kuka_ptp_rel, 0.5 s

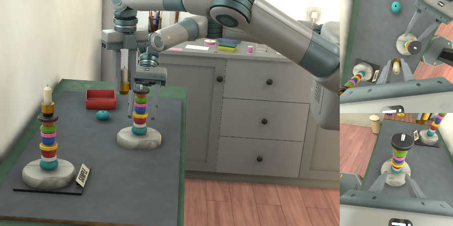R joints 91 24 -96 83 -61 50 -42, 683 59 83, 0 68 -73, 100 -1 0, 64. L joints 123 18 -129 67 130 -81 157, 725 183 218, -1 0 -100, -84 -53 1, 31. Torso joints 626. Camera 488 1752 743, 6 -93 -36, -99 -8 6

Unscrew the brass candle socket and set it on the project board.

R: PTP_REL {A1 13.37, A2 -9.89, A3 -4.16, A4 -8.28, A5 2.32, A6 15.20, A7 6.62}
R: GRIP(67.5)
L: PTP_REL {A1 -10.88, A2 3.69, A3 2.50, A4 -1.52, A5 -8.44, A6 5.29, A7 -8.61}
L: GRIP(0.0)
